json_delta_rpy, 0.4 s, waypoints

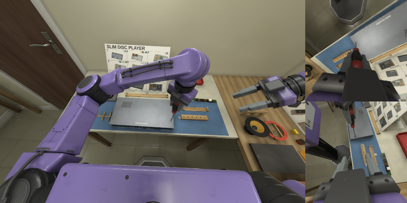R 361 -332 259, 2 70 -71, 100 -3 0, 55. L 369 -94 207, 1 0 -100, 68 73 1, 30. Base. Head 2 55. Camera 121 3 590, 57 2 -82, 4 -100 0

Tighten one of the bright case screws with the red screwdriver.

{"right": {"position": {"x": 0.3, "y": -0.1, "z": -0.3}}, "left": {"position": {"x": -1.5, "y": 1.3, "z": 5.3}, "rotation": {"roll": -0.5, "pitch": 0.7, "yaw": 24.8}, "grip": 0.22}}
